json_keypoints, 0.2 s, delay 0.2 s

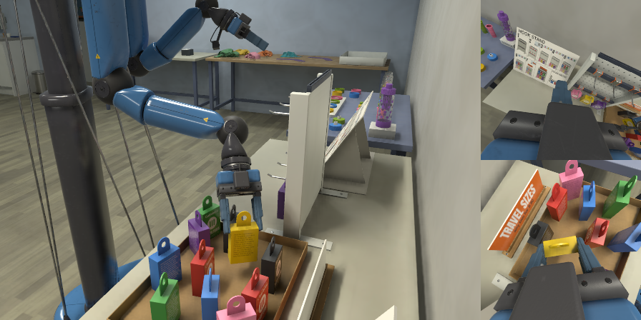R 349 -465 866, 3 -63 -78, -100 -8 3, 60. L 490 88 1198, 80 -25 -54, -25 -97 7, 0. Base. Camera 258 -1136 1301, 12 92 -38, 99 -13 0
{"right": {"points": [345.4, -389.8, 959.0, 388.6, -461.9, 864.5, 308.8, -468.5, 867.0]}, "left": {"points": [393.5, 117.7, 1262.7, 487.6, 78.5, 1198.4, 492.5, 97.9, 1197.0]}, "base": [0.0, 0.0, 0.000]}

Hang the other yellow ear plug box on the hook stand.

{"right": {"points": [351.1, -311.6, 958.1, 422.4, -363.7, 868.7, 359.4, -403.2, 872.5]}, "left": {"points": [393.6, 117.7, 1262.7, 487.5, 78.4, 1198.4, 492.6, 98.0, 1197.0]}, "base": [-0.1, 0.0, 0.000]}
